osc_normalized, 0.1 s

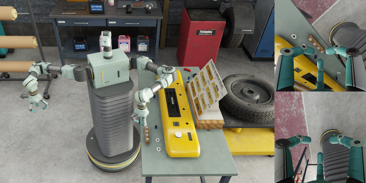R 60 -561 128, 0 0 -100, -61 79 0, 54, tips 0 -35 136, 30 17 136, -30 17 136. L 501 64 169, 0 0 -100, -49 -87 0, 34, tips 0 25 133, 22 -13 133, -21 -12 133. Base. Camera 1492 -406 1382, -70 31 -65, 39 92 2

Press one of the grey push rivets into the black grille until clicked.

[0.000, 0.000, 0.000, 0.000, 0.000, 0.000, 0.23, 0.000, 0.000, 0.000, 0.000, 0.000, 0.000, 0.000, 0.000, 0.000, 0.013, 0.013, -0.016, 0.001, 0.001, -0.035, 0.53, 0.000, 0.000, 0.000, 0.000, 0.000, 0.000, 0.000, 0.000, 0.000, 0.000, 0.000, 0.000]
